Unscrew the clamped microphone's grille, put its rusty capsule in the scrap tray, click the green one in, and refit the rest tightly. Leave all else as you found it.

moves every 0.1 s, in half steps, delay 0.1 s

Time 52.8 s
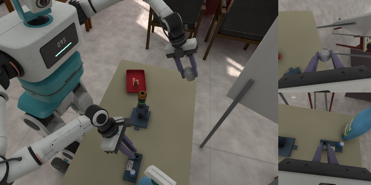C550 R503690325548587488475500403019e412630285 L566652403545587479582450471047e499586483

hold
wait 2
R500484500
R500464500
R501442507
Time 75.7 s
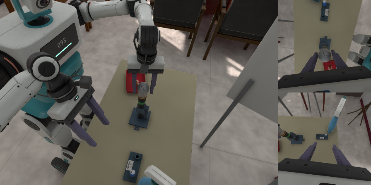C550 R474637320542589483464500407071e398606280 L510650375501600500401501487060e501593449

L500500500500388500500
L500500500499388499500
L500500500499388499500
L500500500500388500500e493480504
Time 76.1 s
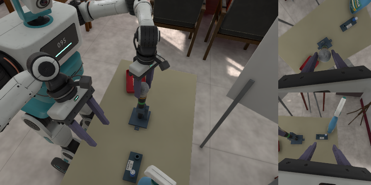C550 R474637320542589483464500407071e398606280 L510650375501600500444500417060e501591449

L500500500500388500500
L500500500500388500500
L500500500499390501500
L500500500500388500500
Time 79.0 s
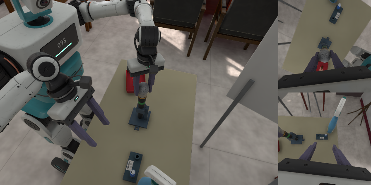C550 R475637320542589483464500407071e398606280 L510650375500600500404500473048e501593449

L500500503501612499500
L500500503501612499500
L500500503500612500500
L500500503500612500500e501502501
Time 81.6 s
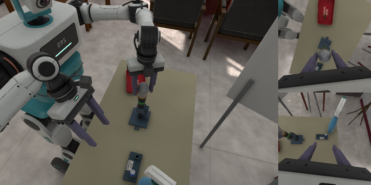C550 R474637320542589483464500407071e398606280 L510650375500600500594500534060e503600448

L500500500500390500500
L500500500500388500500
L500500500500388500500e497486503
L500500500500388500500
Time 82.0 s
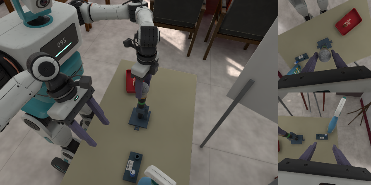C550 R474637320542589483464500407071e398606280 L510650375500600500540500592060e503599448

L500498500500388500500
L499500501499388501500
L500500500499388501500
L500500500500388500500
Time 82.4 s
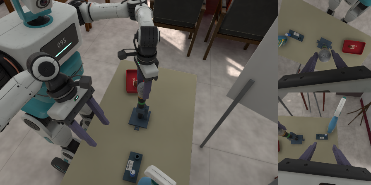C550 R474637320542589483464500407071e398606280 L510650376500600500448500586060e502596449

L500500500500388500500
L500500500500388500500
L500500500500390500500
L500500500500390500500
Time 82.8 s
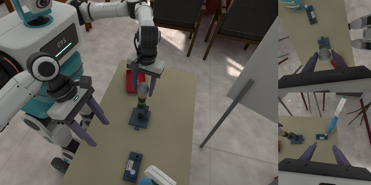C550 R474637320542589483464500407071e398606280 L510650376500600500404500528060e502595449

L500500500499388499500e496482504
L500500500499388499500
L500500500500388500500
L500500500500388500500
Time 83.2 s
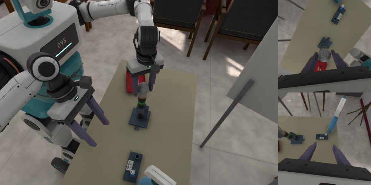C550 R474637320542589483464500407071e398606280 L510650376500600500415500447060e501592450

L500500500500388500500
L500500500500388500500
L500500500500388500500
L500500500500388500500
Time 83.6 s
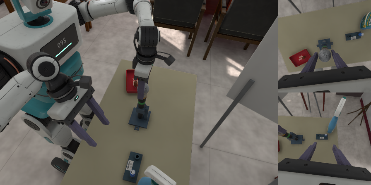C550 R474637320542589483464500407071e399606280 L510650375500600500483500401060e500589450

L500500500500388500500
L500498500500390500500
L500500500500390500500e490476501
L500500500500388500500
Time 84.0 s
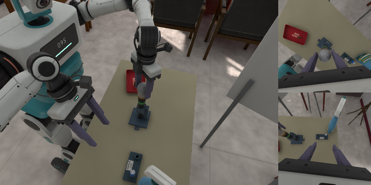C550 R474637320542589483464500407071e399606280 L510650375500600500563500422060e499586450

L500500500500390500460
L500500500500426500460
L500500500500472500460
hold
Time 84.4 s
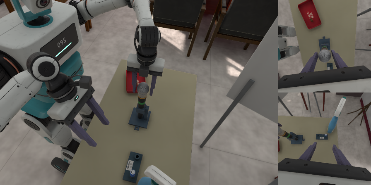C550 R474637320542589483464500407071e398606280 L510650376500600500599500484060e497582449

L500500500500500500460
L500500500500500500490
L500500500500502500490
L500500500500536500490
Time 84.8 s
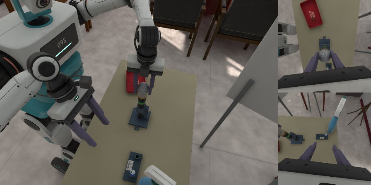C550 R474637320542589483464500407071e398606280 L510650376500600500599500486049e497582449

L500500500500580500500
L500500500500604500500
L499500501500608500500
L499500501500608500500
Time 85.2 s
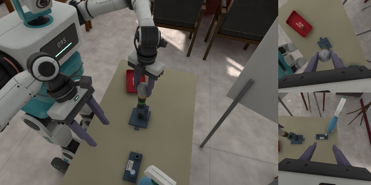C550 R475637320542589483464500407071e398606280 L510650375500600500567500426049e499585450

L499500501500610500500
L499500501500610500500
L499500501500608500500
L499500501500608500500
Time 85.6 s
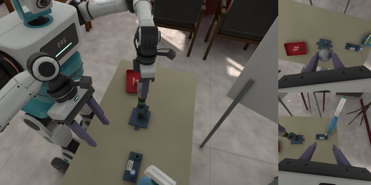C550 R475637320542589483464500407071e398606280 L510650375500600500501500400049e500588450

L497500503500608500500
L497500503501608501500
L497500503501610501500
L497500503500610500500
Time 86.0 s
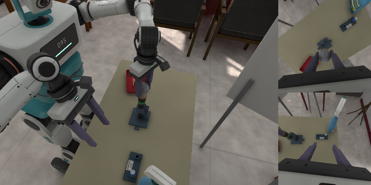C550 R475637320542589483464500407071e398606280 L510650375500600500428500431049e501591450

L498500504500608500500
L498500504501608499500
L498500504501608499500e501504499
L498500504501608499500
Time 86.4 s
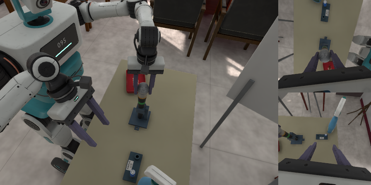C550 R475637320542589484464500407071e398606280 L510650375500600500400500506049e502594449

L500500503501608499500
L500500503501610499500
L500500503500610500500
L500500503500608500500
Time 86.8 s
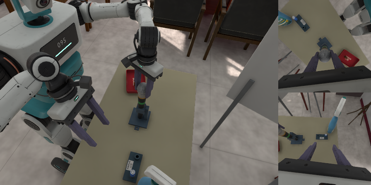C550 R474637320542589483464500407071e398606280 L510650375500600500445500583049e502597449

L500500503500608500500
L500500503500608500500
L501500501500608500500
L501500501500608500500
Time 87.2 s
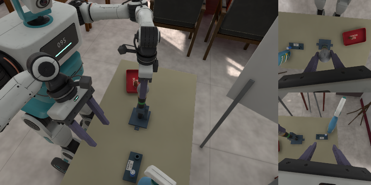C550 R474637320542589483464500407071e398606280 L510650375500600500513500599049e503598449

L501500501500608500500
L501500501500608500500
L501500501500606500500
L500500500500572500500
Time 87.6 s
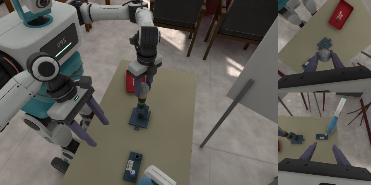C550 R474637320542589483464500407071e398606280 L510650375500600500586500551049e503601448

L500500500500530500500
hold
hold
L500500500500498500512
hold
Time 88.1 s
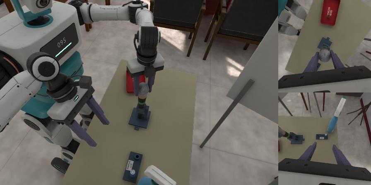C550 R474637320542589483464500407071e398606280 L510650376500600500592500539049e503601448

hold
hold
L500500500500498500500
L500500500500462500500
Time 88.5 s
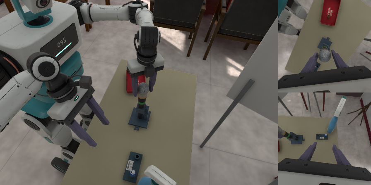C550 R474637320542589483464500407071e398606280 L510650376500600500592500539061e503601448

L500500500500418500500
L500498500500394500500e497484503
L500498500500390500500
L500500500500388500500
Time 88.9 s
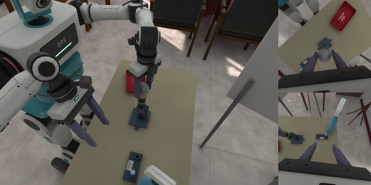C550 R474637320542589483464500407071e398606280 L510650375500600500561500579061e503599448

L500500500500388500500
L500500500500388500500
L500500500500388500500
L500500500500388500500
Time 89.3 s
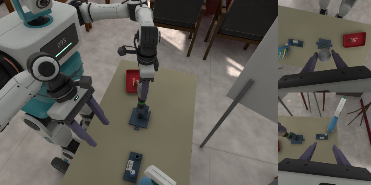C550 R474637320542589483464500407071e398606280 L510650375500600500481500598061e502597449

L500500500499388499500
L500500500499390499500
L500500500500390500500
L500500500500388500500
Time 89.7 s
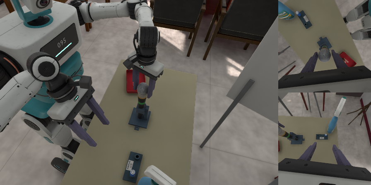C550 R474637320542589483464500407071e398606280 L510650376501600500409500542061e502595449

L500500500500388500500
L500500500500388500500
L500500500499388499500e496482504
L500500500499388499500
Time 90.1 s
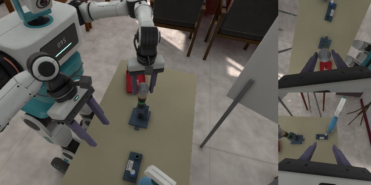C550 R474637320542589483464500407071e398606280 L510650376500600501405500470061e501594449

L500500500500388500500
L500500500499388501500
L500500500500392500460
L500500500500428500460
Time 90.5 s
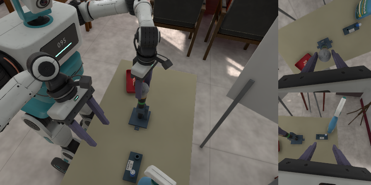C550 R474637320542589483464500407071e398606280 L510650375500600500459500409061e501590450

L500500500500472500460
L501500501500494500460
L501500501500500500490
L501500501500500500490
